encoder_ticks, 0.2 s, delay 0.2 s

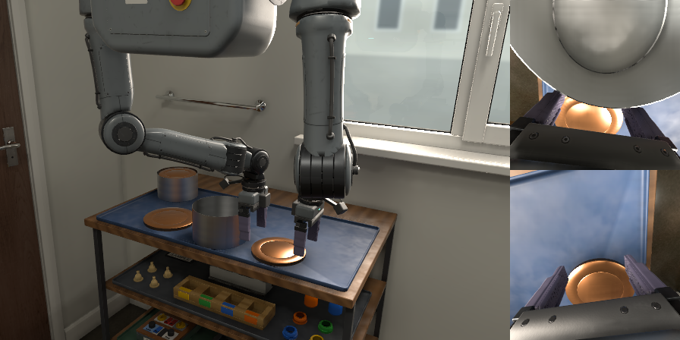R joints -11 8 -16 91 -29 -76 -46, 316 -149 55, 0 4 -100, -100 -3 0, 94. L joints -6 -2 -37 83 15 -77 -67, 314 14 57, 0 -4 -100, 100 3 0, 94. Torso joints 703. Base. Camera -661 -510 576, 84 45 -29, 48 -87 3
1919,2142,1864,3088,1721,1182,1525,94,1979,2029,1629,2990,2223,1169,1288,94,703,0,0,2048

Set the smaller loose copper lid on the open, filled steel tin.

1950,2161,1819,3011,1758,1244,1529,94,1984,1998,1658,2908,2232,1235,1253,94,703,0,0,2048
